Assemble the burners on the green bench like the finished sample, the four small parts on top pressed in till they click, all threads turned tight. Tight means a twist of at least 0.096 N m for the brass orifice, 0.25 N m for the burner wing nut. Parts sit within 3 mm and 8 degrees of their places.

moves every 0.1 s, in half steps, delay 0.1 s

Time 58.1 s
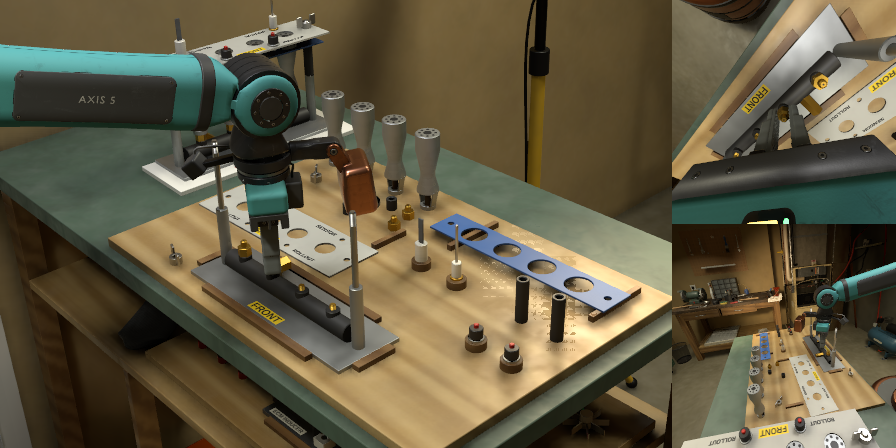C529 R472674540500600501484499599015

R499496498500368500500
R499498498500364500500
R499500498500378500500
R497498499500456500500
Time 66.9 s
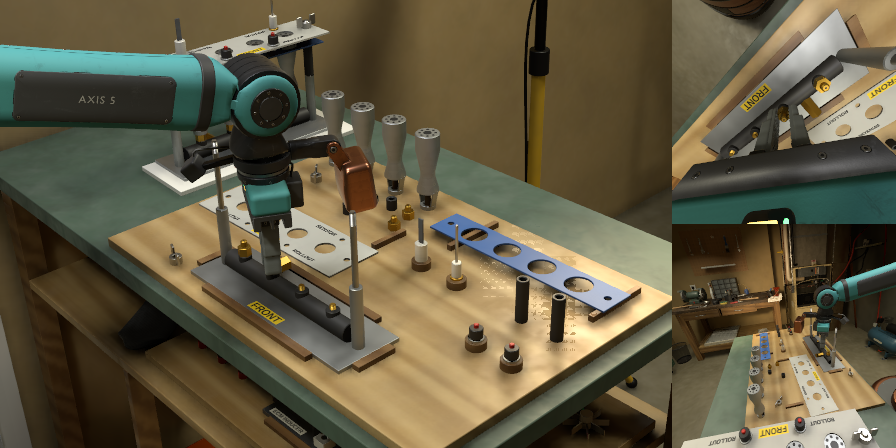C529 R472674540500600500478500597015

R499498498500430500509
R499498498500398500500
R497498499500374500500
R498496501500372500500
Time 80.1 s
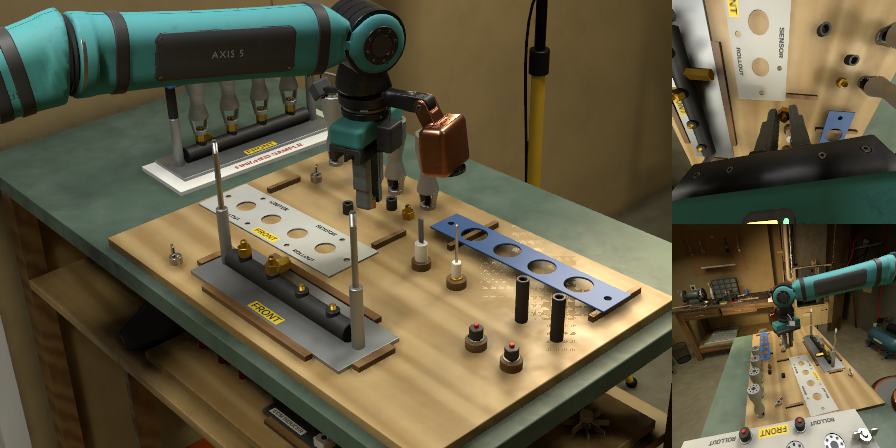C529 R504666564500600500548500588015

R460486438500394500500
R461490437500394500500
R460492435500394500500
R460494435500394500500
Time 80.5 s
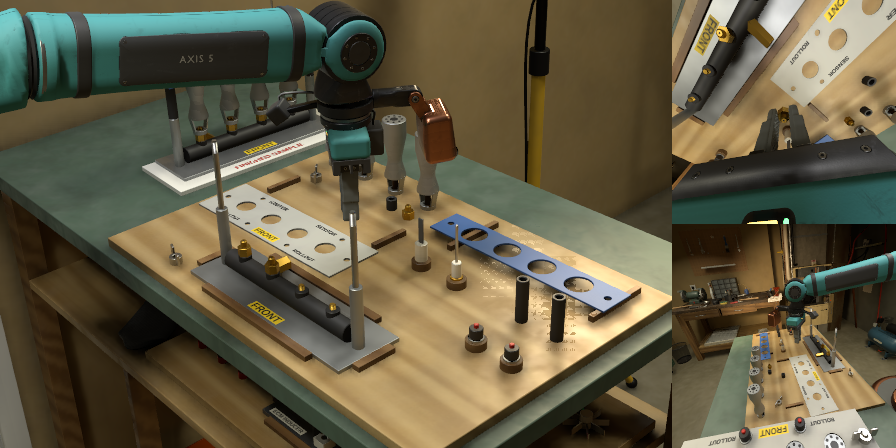C529 R497664553500600500484500599015

R460498435500394500500
R460502438500394500500
R460504438500394500500
R460506438500396500500
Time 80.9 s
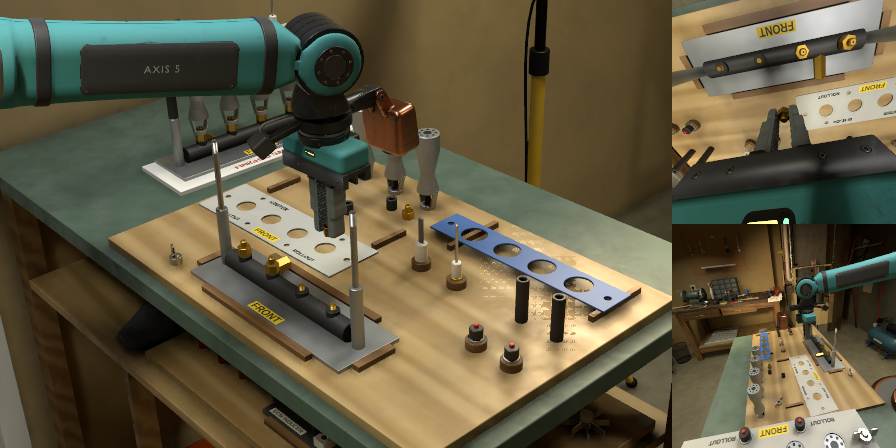C529 R490664542500600500427500568015

R462510441500400500500
R469514449500416500500
R476516461500434500500
R484520474498456501500
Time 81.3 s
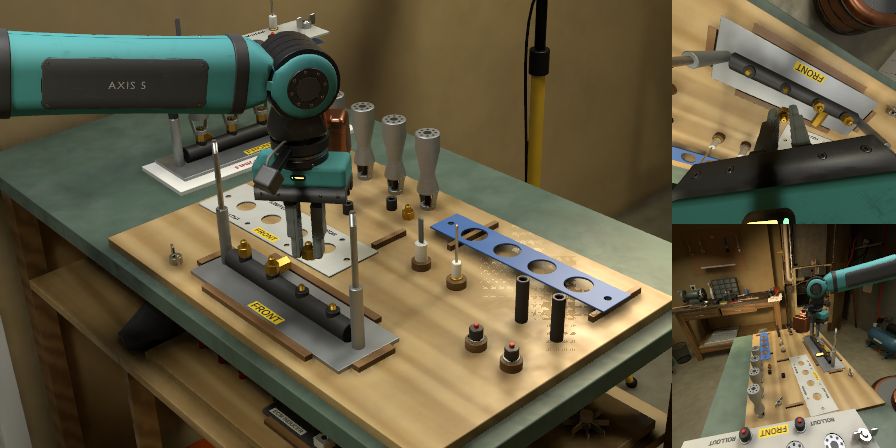C529 R484666532500600501401500514015

R488522484498472501500
R493518493500486500500
R495510496500494500500
hold
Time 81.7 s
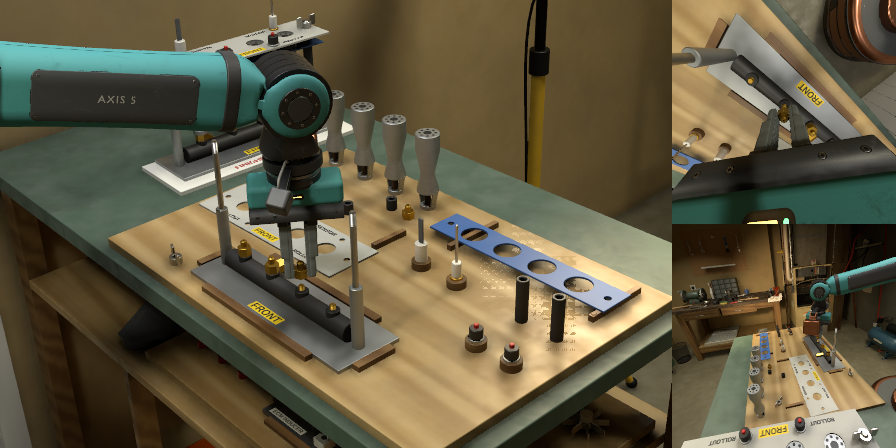C529 R482670528500600500400500492015

hold
hold
R498500501
R499502503
R499506503
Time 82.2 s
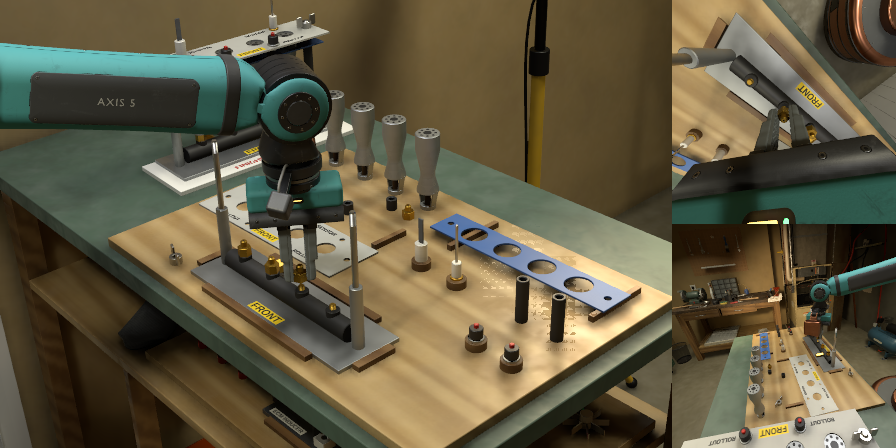C529 R482670528500600500400500492015

R498508501
R499510498
R499510498
hold
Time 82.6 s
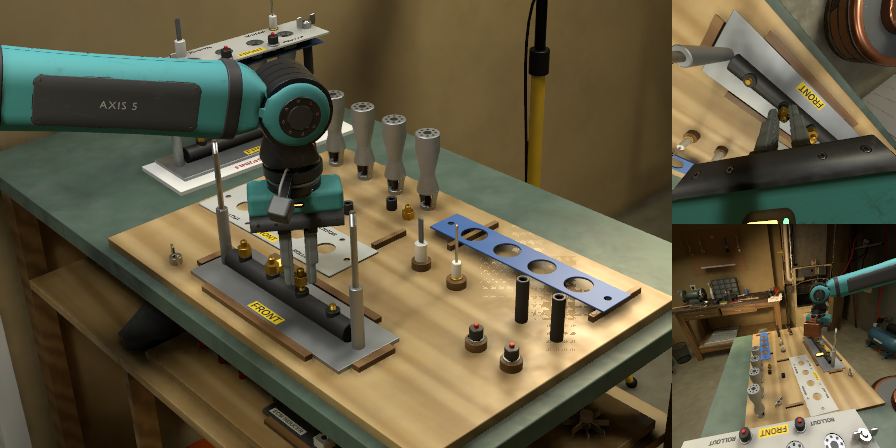C529 R482672528500600500400500492015

R498502501
R498500501
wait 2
R498500501500546500500
R498500501500592500500
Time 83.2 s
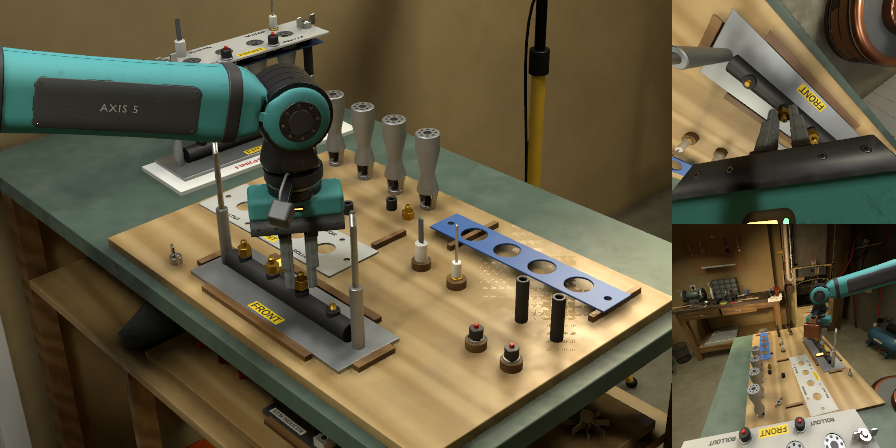C529 R482673528500600500400500492015

R498500501500628500500
R498500501501634497500
R498500501501636497500
R498500501499622498500
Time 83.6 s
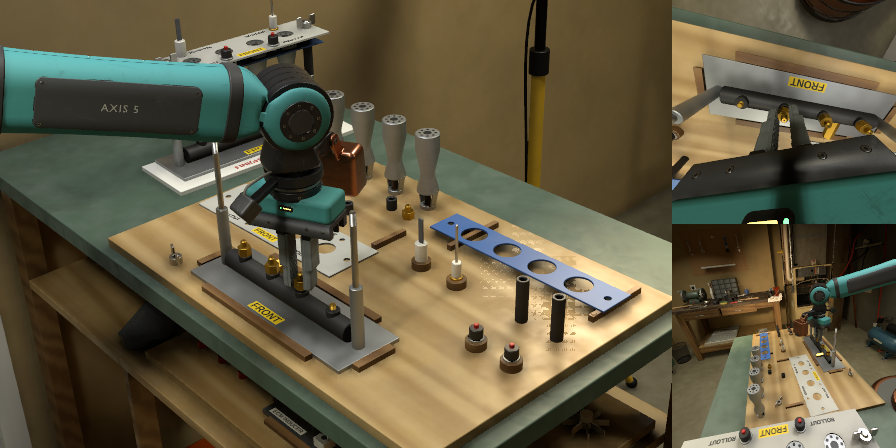C529 R482673528499600500415500553015

R498500501500544500500
R498500501500460500510
R498500501502420499509
R500498500500428500500
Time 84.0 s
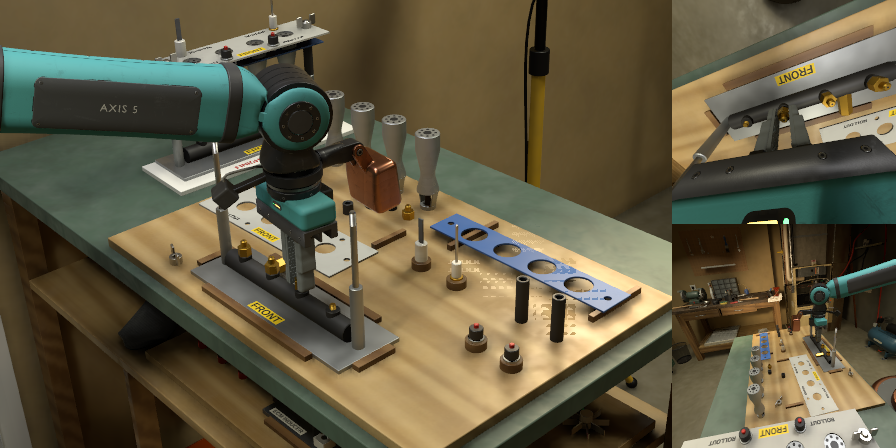C529 R482673528500600500440500580023

R499496498500446500500
R499496498500454500500
R497498499502456499500
R497498499502454499500
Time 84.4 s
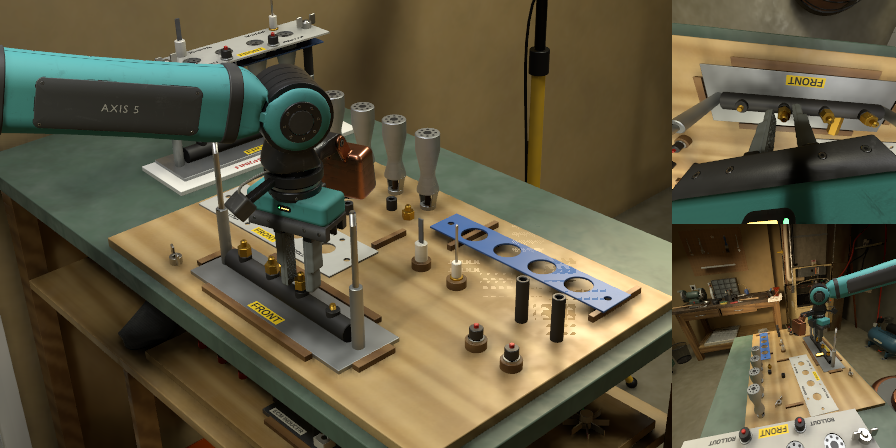C529 R482674528500600500414500551024

R498498501500428500500
R498498501500408500500
R498498501500458500500
R498498501500540500486
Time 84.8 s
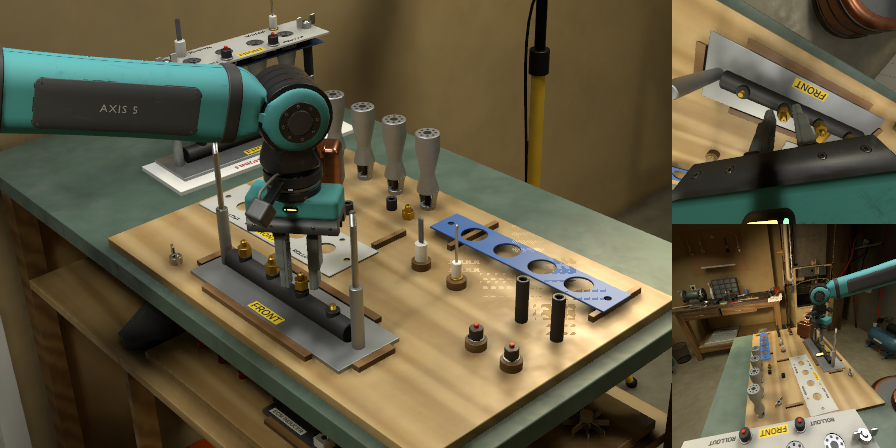C529 R482674528500600500401500512024

R500498500500608500500
R500498500500632500500
R497498499500636500500
R497498499499630498500
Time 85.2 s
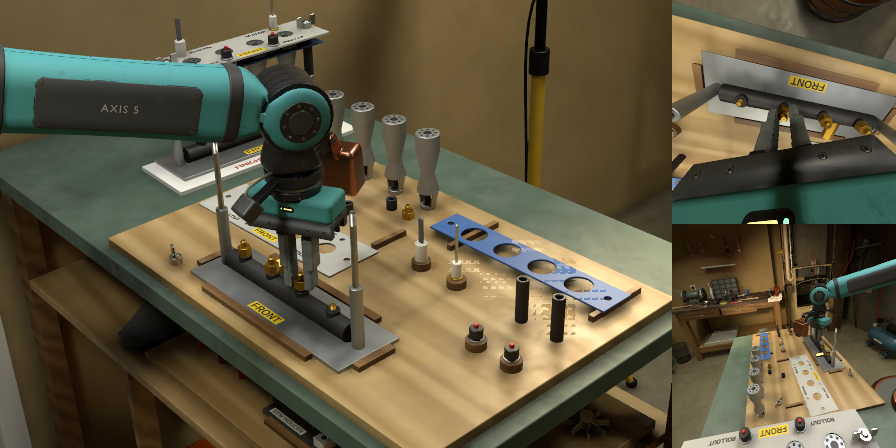C529 R482674528500600500409500542016

R497498499499580498494
R497498499499520498500
R497498499500474500500
R497498499500458500500
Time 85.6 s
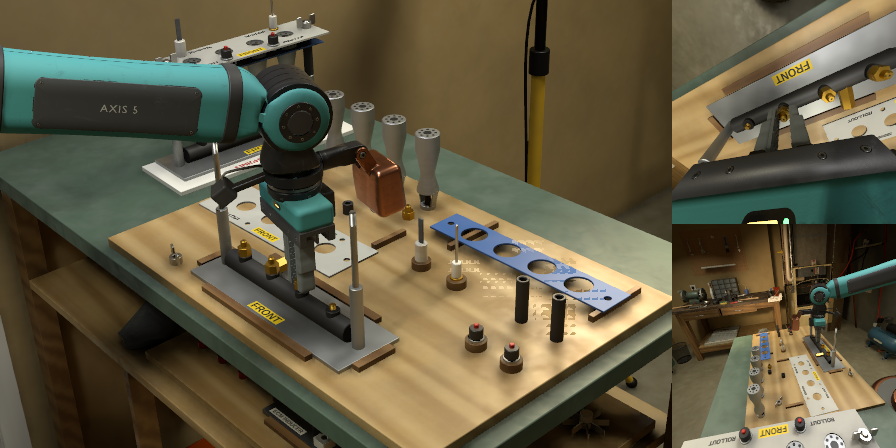C529 R482674528500600500453500588015

R497498499500456500500
R497498499500454500510
R497498499500430500509
R497498499500400500500
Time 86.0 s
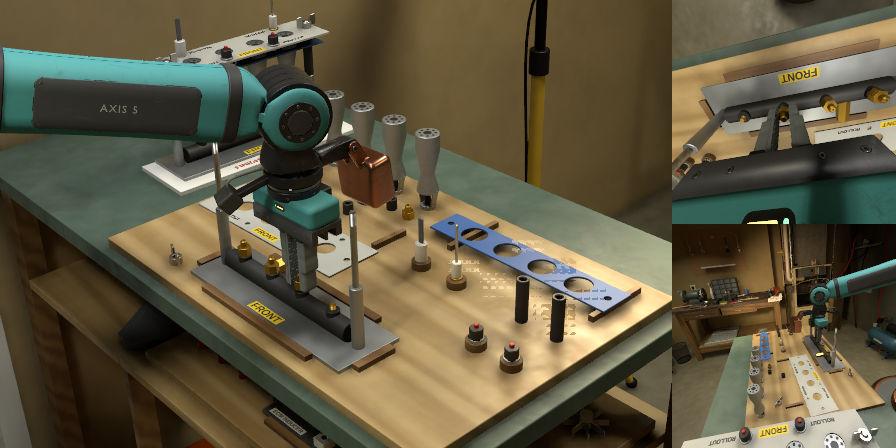C529 R482674528500600500432500573019

R498498501500376500500
R498498501500372500500
R500498500500440500500
R499498498500530500486
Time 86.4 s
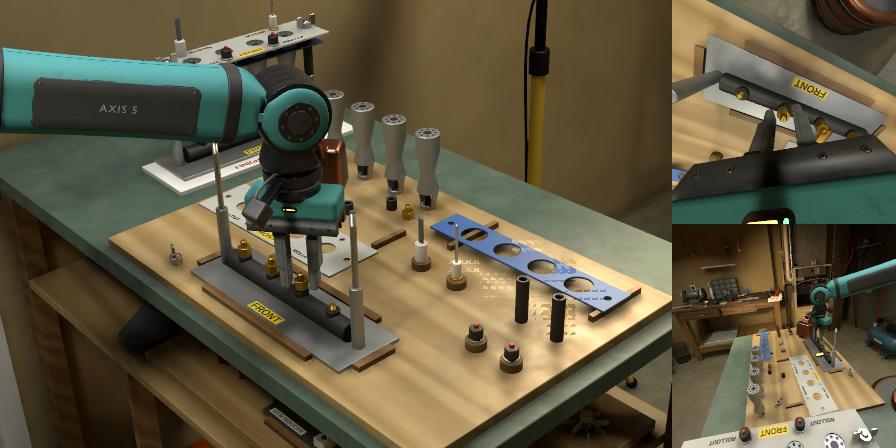C529 R482674528500600500401500515024

R499498498500604500500
R499498498500630500500
R497498499500636500500
R497496499500630500494
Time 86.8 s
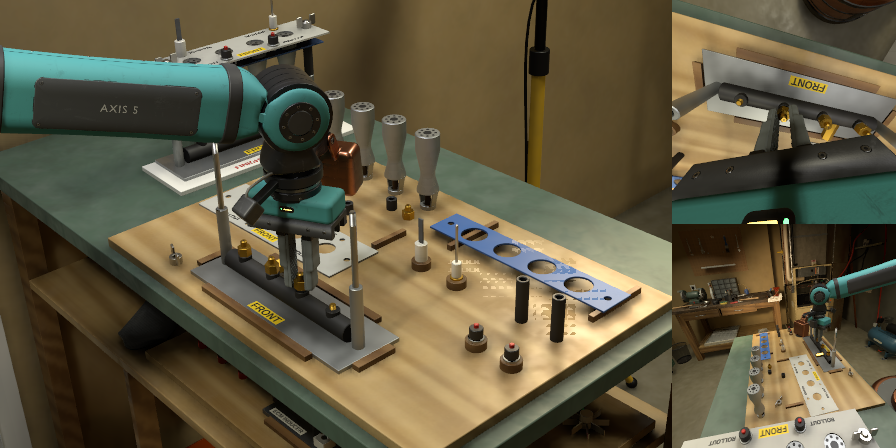C529 R482674528500600500408500540015

R498496501500562500500
R498496501500470500510
R498496501500398500509
R497496499500368500500
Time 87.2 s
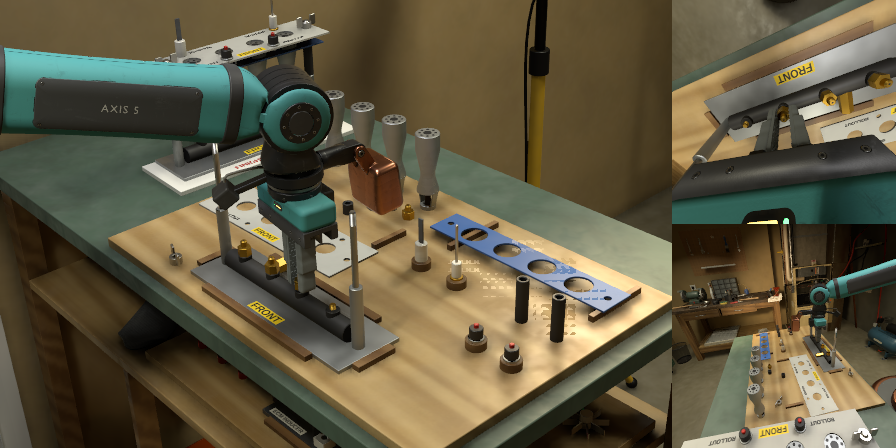C529 R482674528500600500442500582019

R497498499500364500500
R497498499500370500500
R500498500500440500500
R499498498500530500486
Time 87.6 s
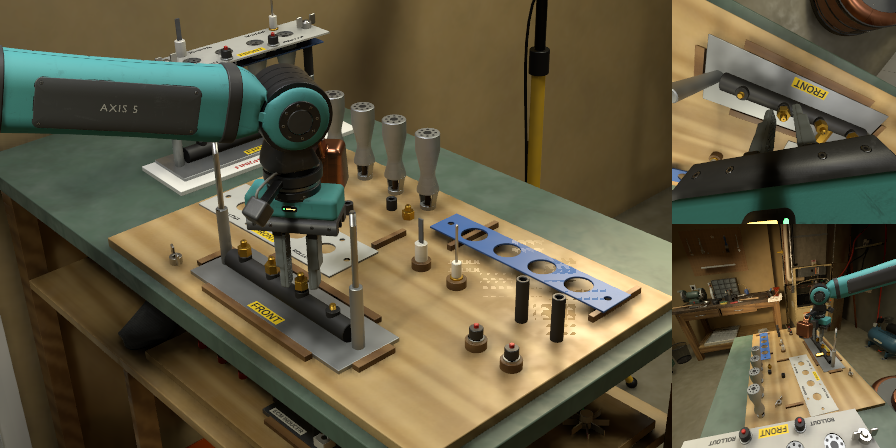C529 R482674528500600500401500515024

R499498498500602500500
R499498498502630499500
R497498499502636499500
R497498499500634500494
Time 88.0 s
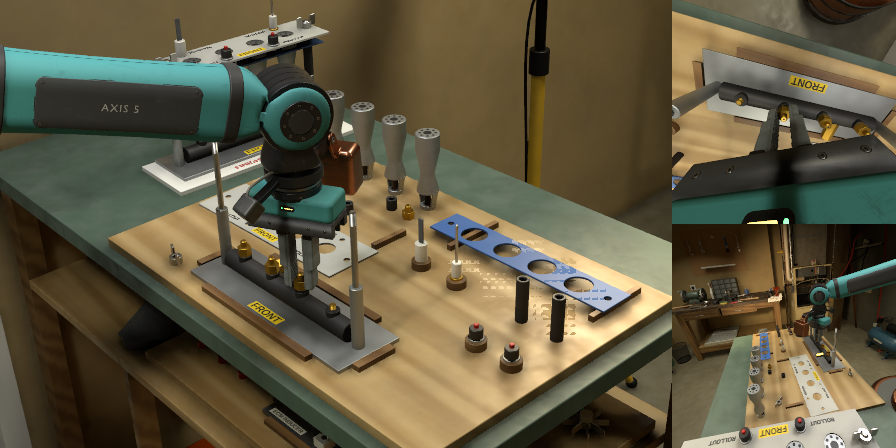C529 R482674528500600500413500549016

hold
R497498499500526500500
R497498499499476498500
R497498499500460500500
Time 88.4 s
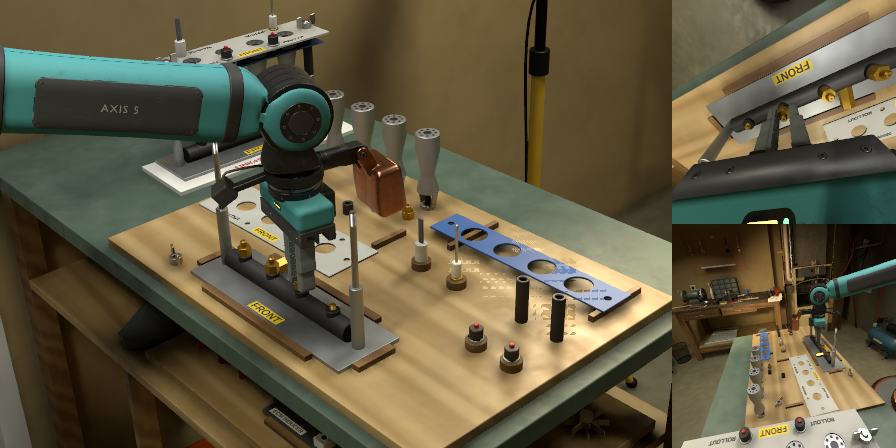C529 R482674528500600500454500589015

R497498499500456500500
R497498499500454500510
R497498499500432500509
R497498499500402500500
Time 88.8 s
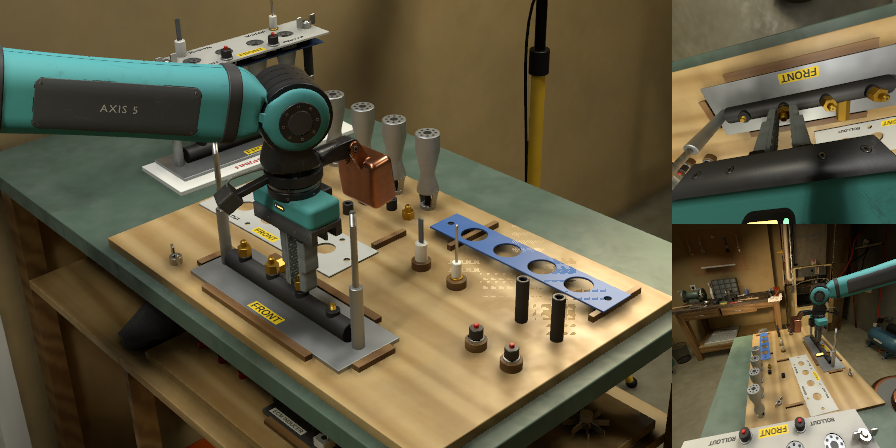C529 R482674528500600500435500576016

R498498501500378500500
R498498501500370500500
R498498501500430500500
R499498498500520500486
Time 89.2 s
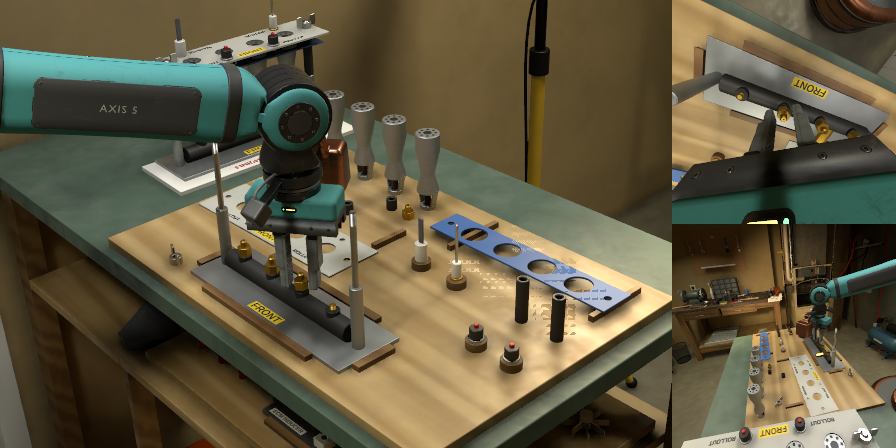C529 R482674528500600500404500526024

R499498498500598500500
R499498498500630500500
R497498499500636500500
R497498499500634500494
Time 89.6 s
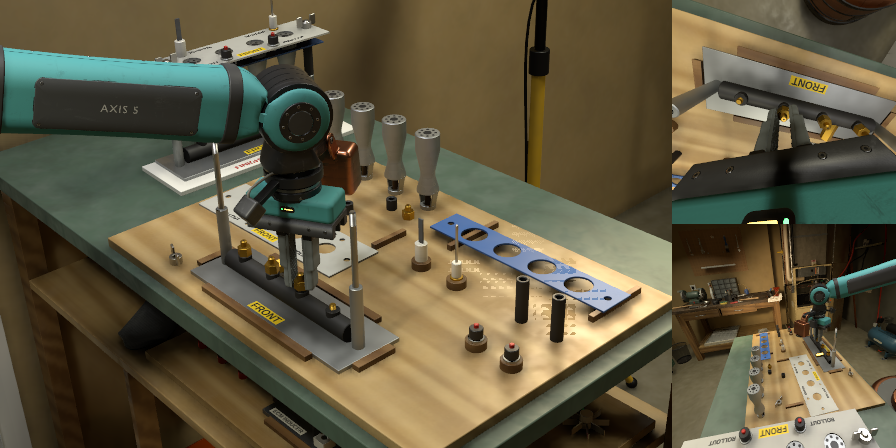C529 R482674528500600500412500547016

R497498499500570500500
R497498499500480500510
R497498499500424500509
R497498499500424500500
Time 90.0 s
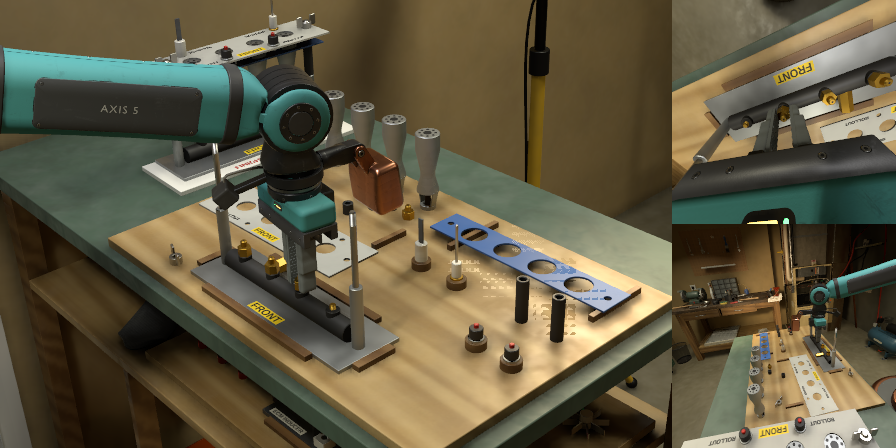C529 R482674528500600500444500583026

R498498501500442500500
R498498501500452500500
R498496501500456500500
R499496498500456500500
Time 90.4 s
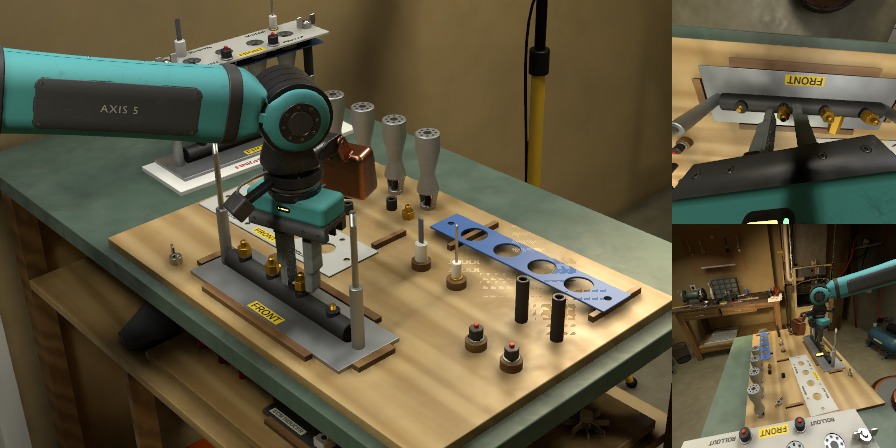C529 R482674528500600500417500555024

R499498498500438500500
R499498498500408500500
R497498499500438500500
R497498499500514500486
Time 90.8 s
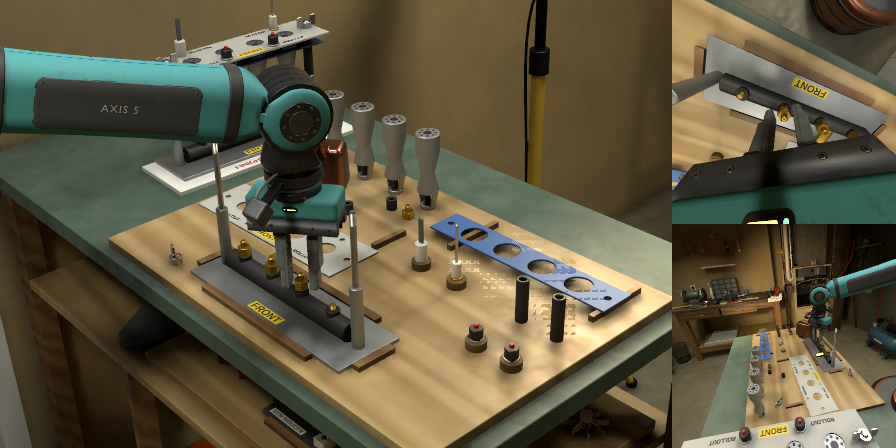C529 R482674528500600500401500517024

R497498499500592500500
R498498501500628500500
R498498501500636500500
R498498501499636498494
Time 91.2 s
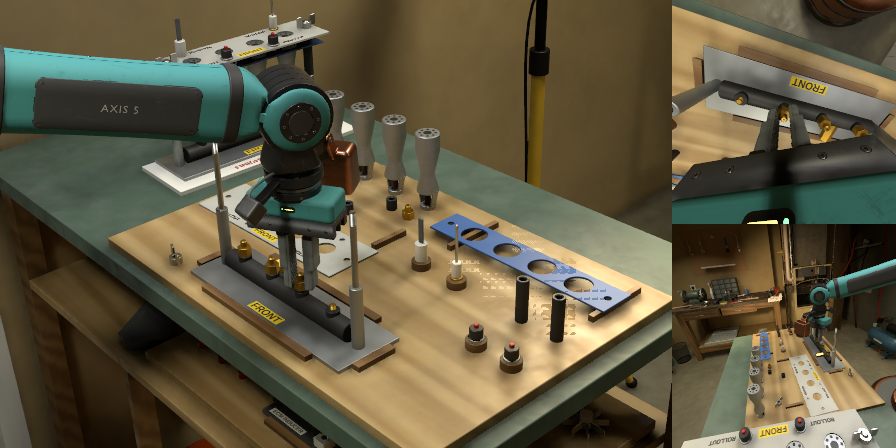C529 R482674528500600500411500546016

R498498501499608498500
R498498501499562498500
hold
hold
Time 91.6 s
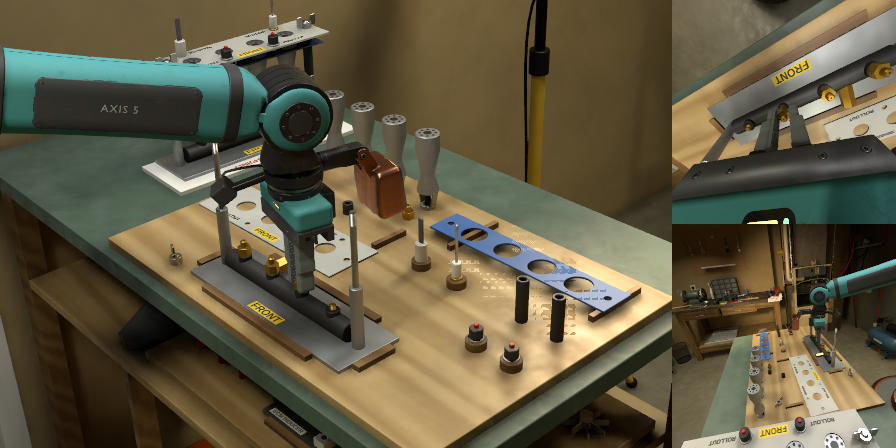C529 R482674528500600500459500591015

hold
R498498501500502500510
R498498501500496500509
R497498499500466500500
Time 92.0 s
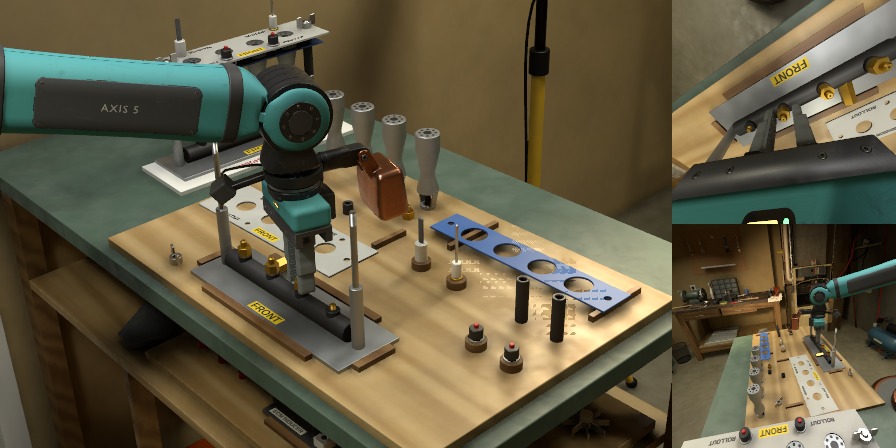C529 R482674528500600500461500592023

R497496499502432499500
R497496499502406499500
R499498498500398500500
R499498498500396500500
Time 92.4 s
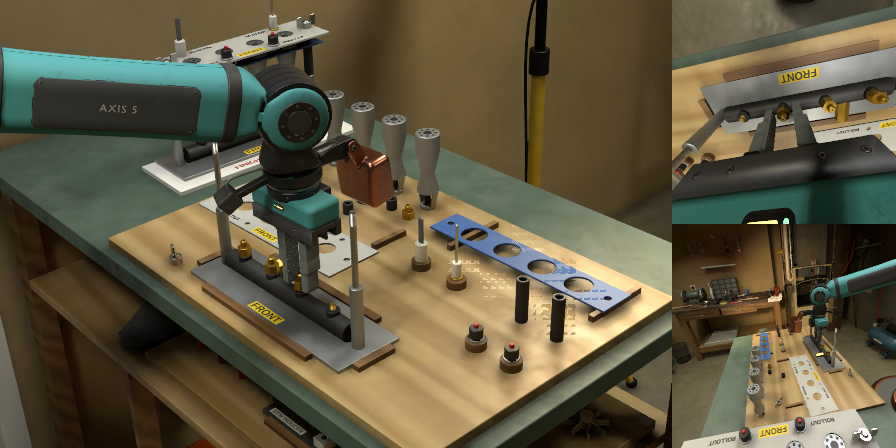C529 R482674528500600500434500575024

R499498498500398500500
R498498501500398500500
R498498501500410500500
R498498501500478500500
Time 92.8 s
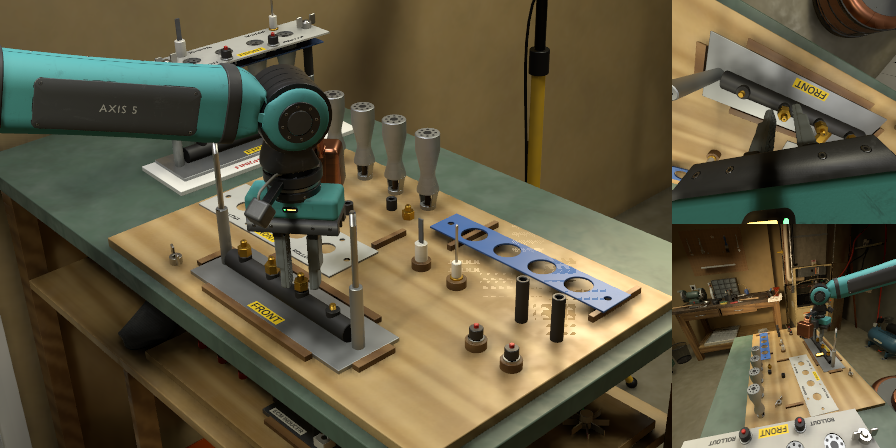C529 R482674528500600500402500521024

R497498499500558500486
R497498499500616500500
R497498499500634500500
R497498499500636500500
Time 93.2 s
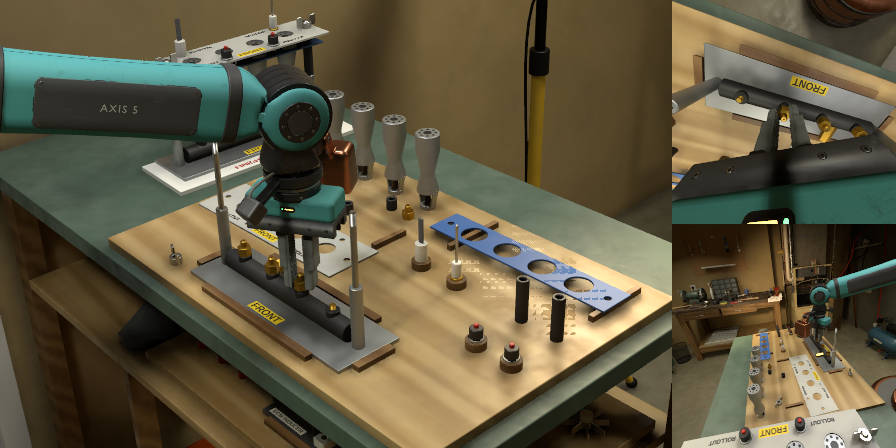C529 R482674528500600500410500544016

R497498499500620500500
R497498499500544500494
R497498499500454500510
R497498499500388500509
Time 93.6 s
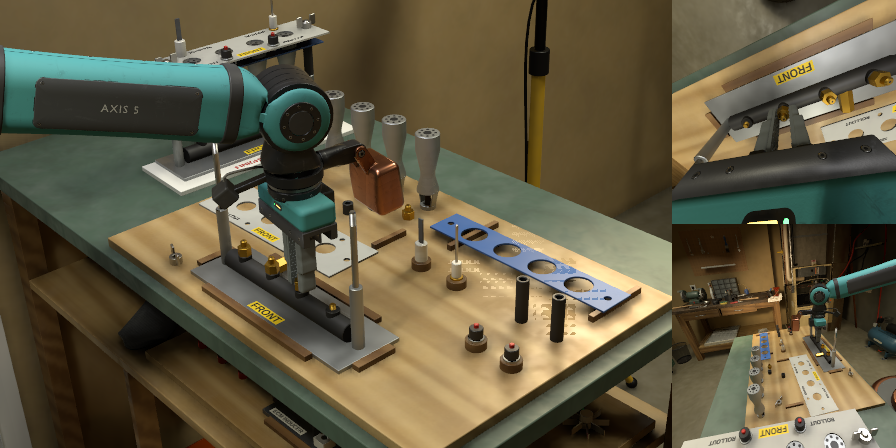C529 R482674528500600500449500586015

R497498499500366500500
R498498501500364500500
R498498501500380500500
R497498499500458500500
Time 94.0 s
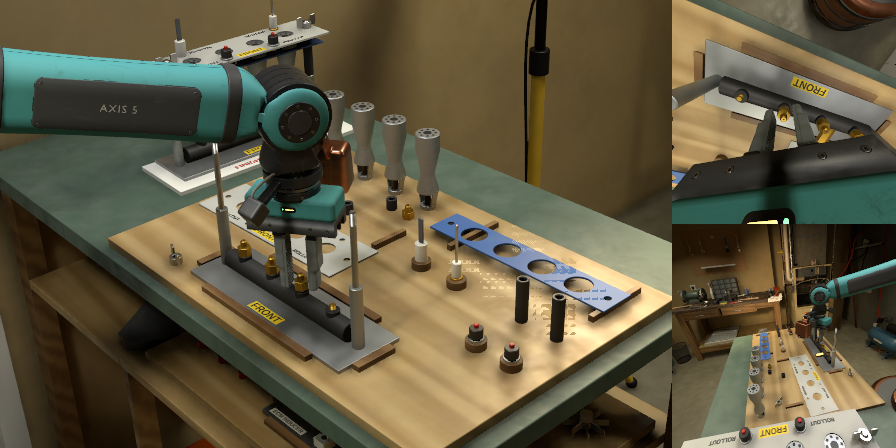C529 R482674528500600500402500520024

R499498498500546500486
R499498498501612502500
R499498498500632500500
R497498499500636500500
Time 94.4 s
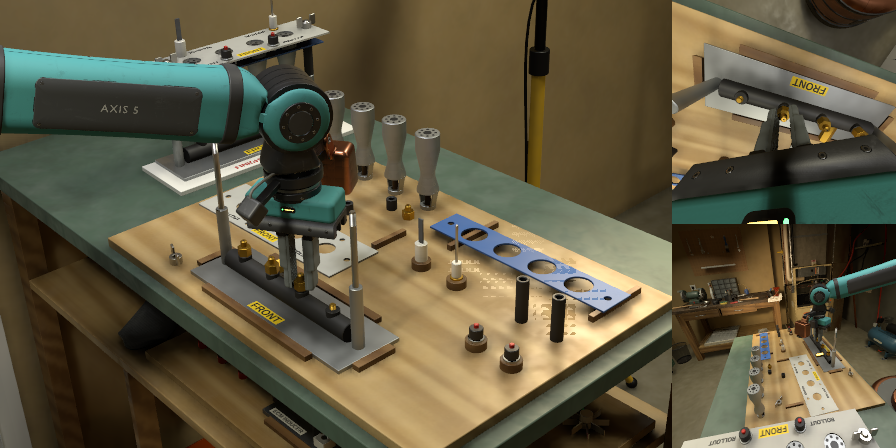C529 R482674528500600500406500534016

R497498499499622498494
R497496499500544500500
R497496499500454500510
R497496499500388500509
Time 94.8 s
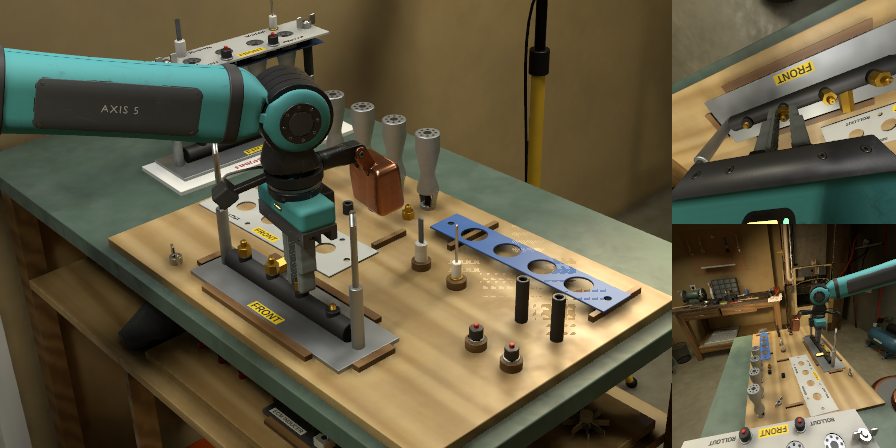C529 R482674528500600500450500586015

R498498501500366500500
R498498501500364500500
R500498500500380500500
R499498498500456500500
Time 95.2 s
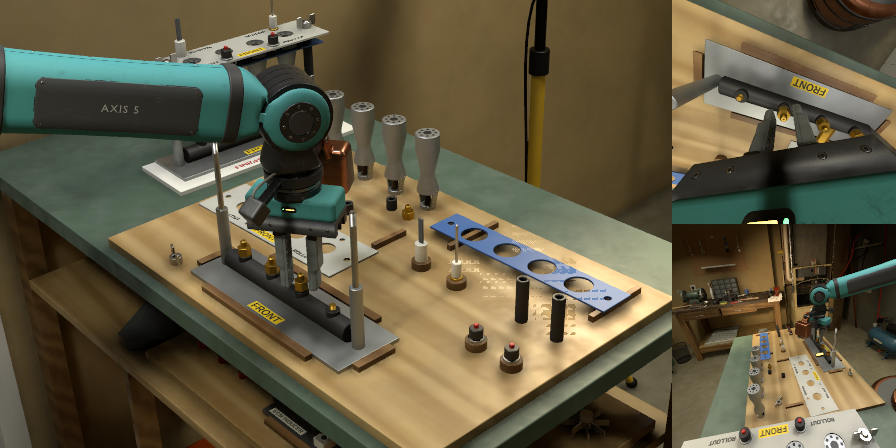C529 R482674528500600500402500521024

R499498498500546500486
R497498499500612500500
R498498501502634499500
R498498501502636499500
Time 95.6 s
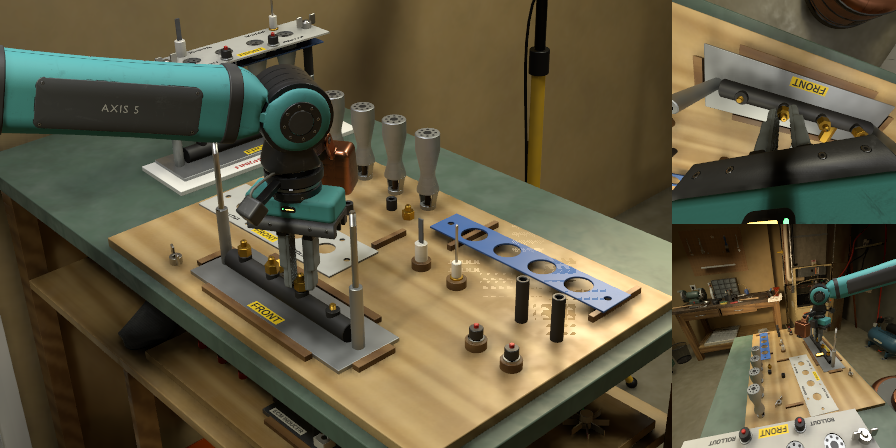C529 R482674528500600500410500544016

R498498501500620500494
R497498499500544500500
R497498499499454498510
R498498501499388498509
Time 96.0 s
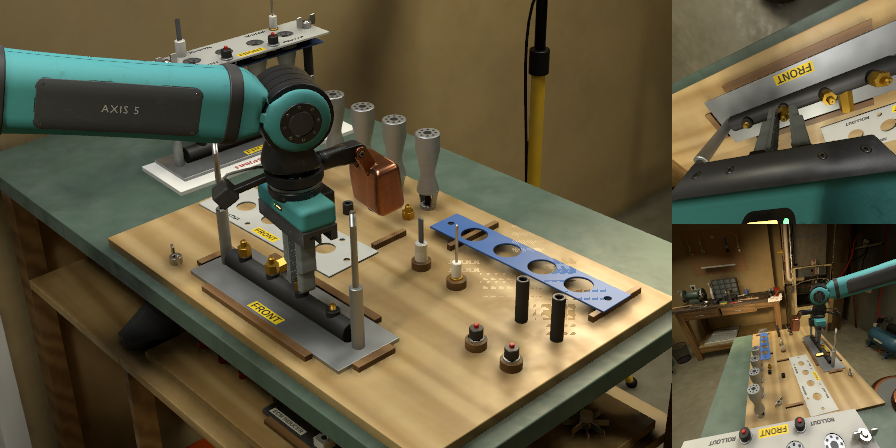C529 R482674528500600500446500584017

R498498501500366500500
R500498500500364500500
R499498498500380500500
R497498499500458500500
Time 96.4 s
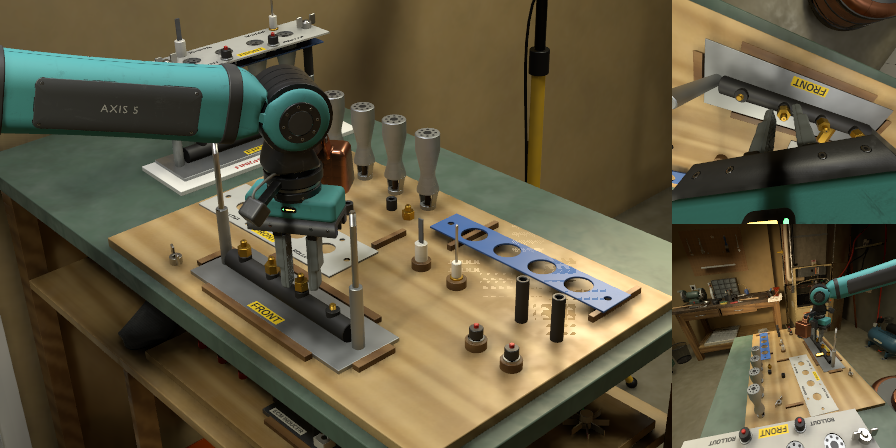C529 R482674528500600500402500520024

R497498499500546500486
R497498499501612502500
R499498498500632500500
R497498499500636500500
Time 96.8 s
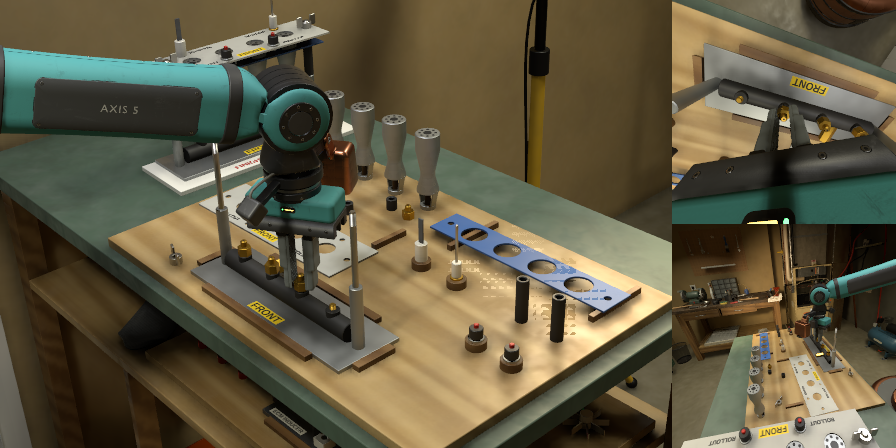C529 R482674528500600500410500544016

R497498499500622500494
R497498499500544500500
R497498499500454500510
R497498499499388498509
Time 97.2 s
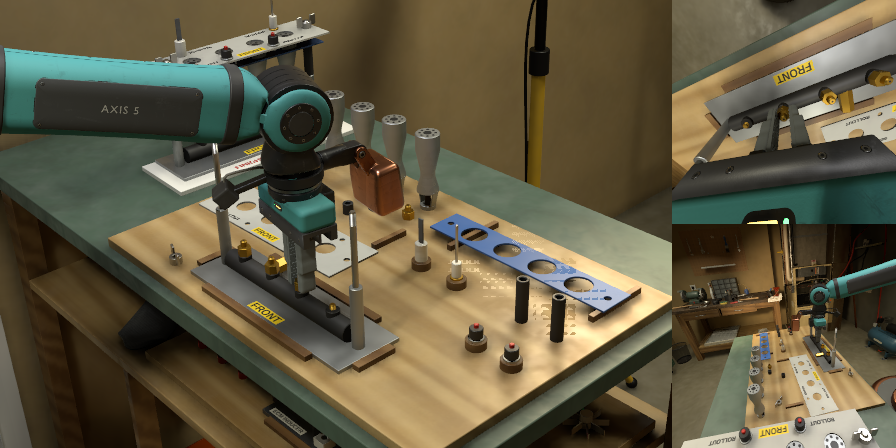C529 R482674528500600500450500586015

R497498499500366500500
R498496501500364500500
R500498500500380500500
R500498500500458500500
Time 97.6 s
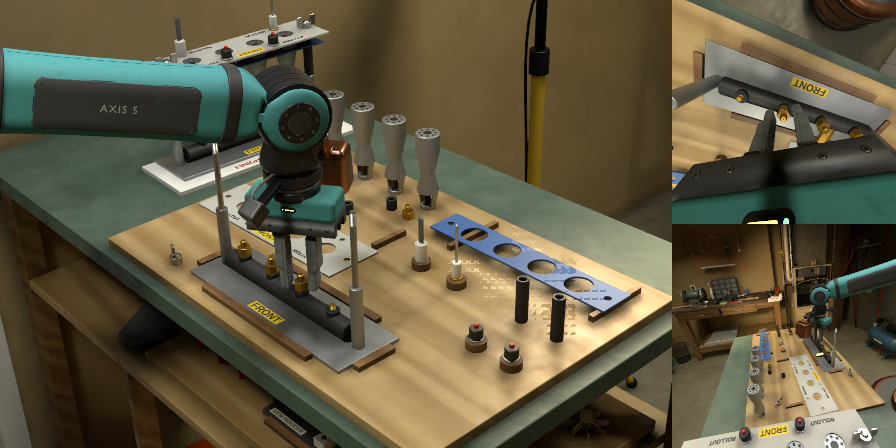C529 R482674528500600500402500520024

R497498499500546500486
R497498499500612500500
R497498499500632500500
R497498499500636500500
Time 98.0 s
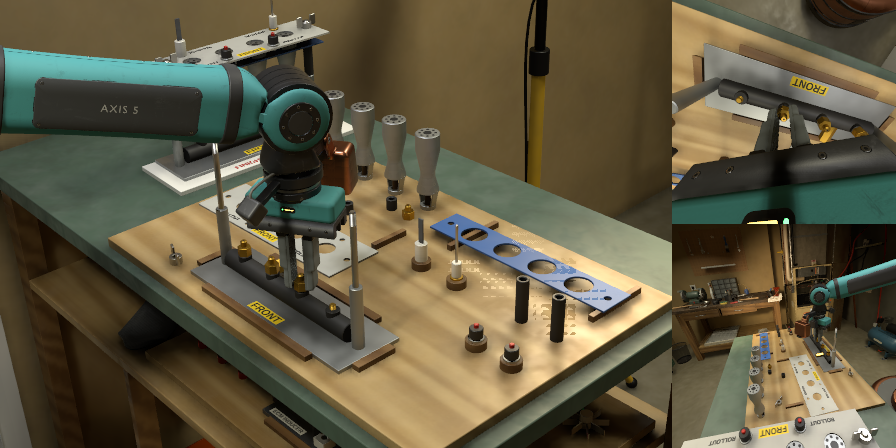C529 R482674528500600500410500544015

R497498499500628500494
R497498499500590500500
R497498499500546500500
hold
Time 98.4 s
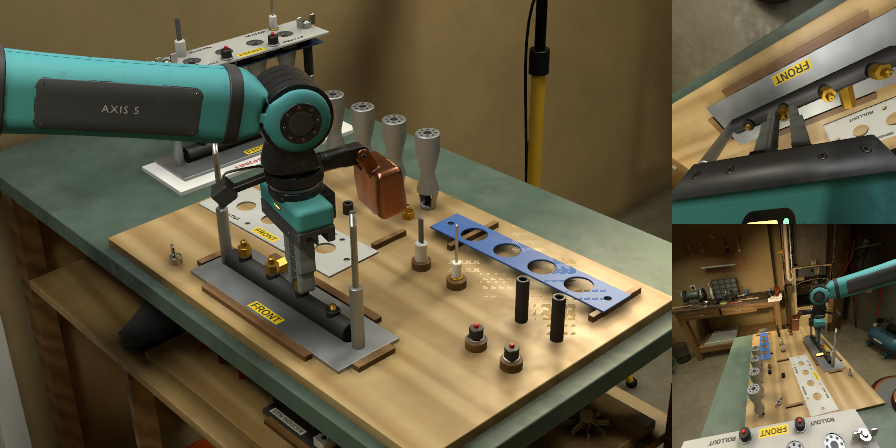C529 R482674528500600500456500590015

hold
hold
R497496499500500500510
R497496499500496500509
R497496499500468500500
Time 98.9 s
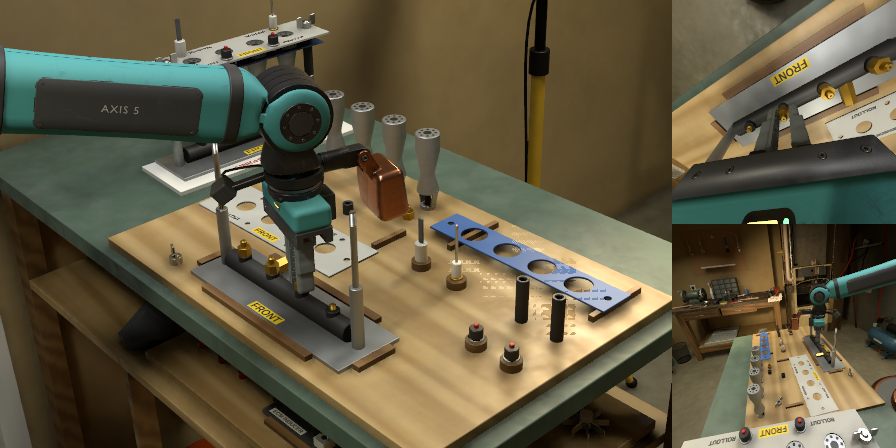C529 R482674528500600500461500592015

R498498501500434500500
R498498501500406500500
R498498501500398500500
R497498499500396500500
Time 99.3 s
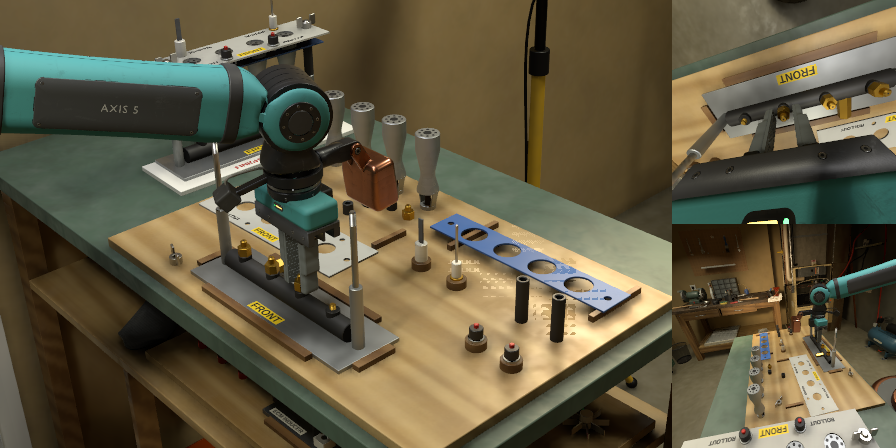C529 R482674528500600500434500575024

R499498498500398500500
R499498498500398500500
R499498498500410500500
R497498499500478500500
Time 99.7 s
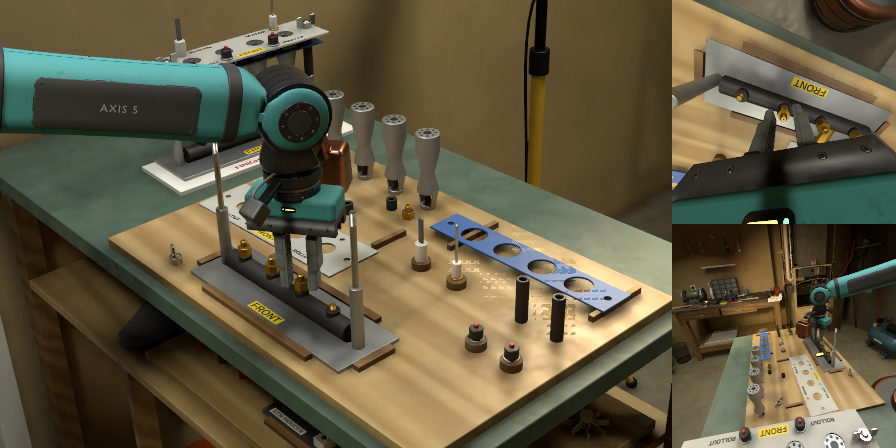C529 R482674528500600500404500529024

R497498499501558502486
R498498501501616502500
R500498500500634500500
R498498501499636498500
